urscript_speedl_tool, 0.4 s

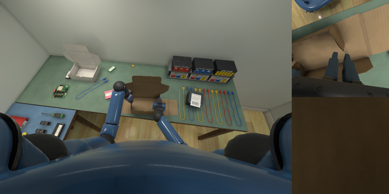R 113 831 417, 13 54 83, -99 0 16, 6. L -121 774 378, 15 99 7, -80 8 59, 15. Base. Head 0 62. Camera 881, 0 88 47, 100 0 0

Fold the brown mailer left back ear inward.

speedl(in_tool([0.000, 0.000, 0.000, 0.00, 0.00, 0.00]), a=5) # right
rq_move(255) # right
speedl(in_tool([-0.034, 0.206, 0.019, -0.12, -0.87, 0.96]), a=5) # left
rq_move(255) # left
set_base([0.000, 0.000, 0.000])
set_head([0.00, 0.00])
